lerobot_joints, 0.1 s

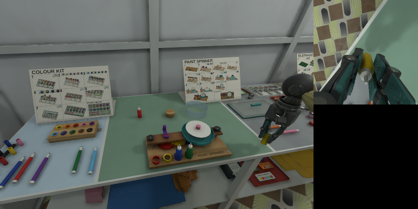R joints 129 101 72 125 -84 -111 98, 444 -581 876, 0 0 -100, 95 30 1, 21. Torso joints 436. Base. Camera 137 -25 1305, 82 -18 -54, -21 -98 0
{"j1.pos": 129.0, "j2.pos": 101.2, "j3.pos": 72.4, "j4.pos": 124.6, "j5.pos": -84.1, "j6.pos": -110.9, "j7.pos": 98.0, "grip.pos": 19, "t1.pos": 435.8, "forward.pos": 0.0, "left.pos": 0.0, "turn_left.pos": 0.0}

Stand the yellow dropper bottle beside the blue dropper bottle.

{"j1.pos": 129.8, "j2.pos": 97.4, "j3.pos": 72.6, "j4.pos": 128.2, "j5.pos": -79.7, "j6.pos": -110.1, "j7.pos": 105.8, "grip.pos": 0, "t1.pos": 435.8, "forward.pos": 0.0, "left.pos": 0.0, "turn_left.pos": 0.0}
